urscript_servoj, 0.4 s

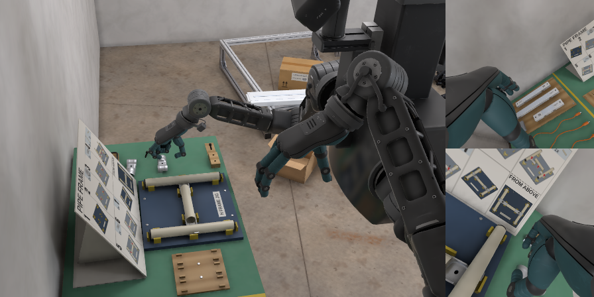R joints -10 34 19 111 39 -71 -3, 469 -462 840, 0 0 -100, 100 -1 0, 26, tips 16 19 106, 16 75 108, 6 44 74, -10 40 66. L joints 120 71 -56 135 108 -110 66, 292 245 1296, 0 0 -100, -100 0 0, 96, tips 15 12 123, 21 -106 124, 4 -106 125, -13 -107 122. Torso joints 338. Base. Camera 544 908 1848, -15 -80 -58, -99 17 2
servoj([-0.1692, 0.6010, 0.3320, 1.9355, 0.6891, -1.2414, -0.0460]) # right
rq_move(187) # right
set_thumb([0.016, 0.019, 0.106]) # right
set_index([0.016, 0.075, 0.108]) # right
set_middle([0.006, 0.044, 0.074]) # right
set_ring([-0.010, 0.040, 0.066]) # right
servoj([2.0894, 1.2461, -0.9725, 2.3570, 1.8915, -1.9275, 1.1585]) # left
rq_move(0) # left
set_thumb([0.015, 0.012, 0.123]) # left
set_index([0.021, -0.106, 0.124]) # left
set_middle([0.004, -0.106, 0.125]) # left
set_ring([-0.013, -0.107, 0.122]) # left
set_torso([0.338])
set_base([0.000, 0.000, 0.0000])

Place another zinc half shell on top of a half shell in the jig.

servoj([-0.0969, 0.6561, 0.3578, 1.6996, 0.7786, -1.1563, -0.1916]) # right
rq_move(186) # right
set_thumb([0.016, 0.018, 0.107]) # right
set_index([0.016, 0.076, 0.108]) # right
set_middle([0.006, 0.044, 0.075]) # right
servoj([2.0897, 1.2465, -0.9723, 2.3567, 1.8920, -1.9285, 1.1576]) # left
